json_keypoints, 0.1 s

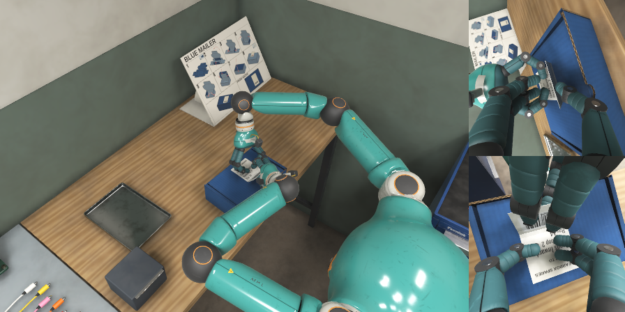R 546 -149 79, -32 28 -91, 36 92 16, 19, tips 0 -18 128, 12 17 131, -12 18 129. L 504 -136 112, 64 -51 -58, -41 40 -82, 23, tips 0 22 147, 12 -18 147, -12 -18 147. Base. Camera 94 609 1053, 39 -58 -72, -83 -56 0
{"right": {"points": [584.7, -182.2, 188.0, 539.5, -166.7, 76.2, 553.4, -131.1, 82.2], "thumb": [0.0, -18.0, 128.2], "index": [11.5, 17.2, 130.8], "middle": [-11.5, 18.3, 129.4]}, "left": {"points": [426.9, -74.9, 181.4, 494.8, -127.3, 94.7, 512.6, -144.7, 129.8], "thumb": [0.0, 22.3, 146.5], "index": [11.5, -18.0, 146.5], "middle": [-11.5, -17.7, 146.6]}, "base": [0.0, 0.0, 0.000]}

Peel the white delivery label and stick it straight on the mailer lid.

{"right": {"points": [587.0, -183.3, 177.9, 540.2, -168.8, 66.6, 554.6, -132.4, 72.3], "thumb": [0.0, -18.7, 129.7], "index": [11.5, 17.5, 130.9], "middle": [-11.5, 18.4, 132.5]}, "left": {"points": [420.1, -73.4, 181.3, 488.0, -126.1, 94.9, 505.5, -143.2, 129.6], "thumb": [0.0, 21.3, 146.5], "index": [11.5, -18.1, 146.5], "middle": [-11.5, -17.4, 146.7]}}
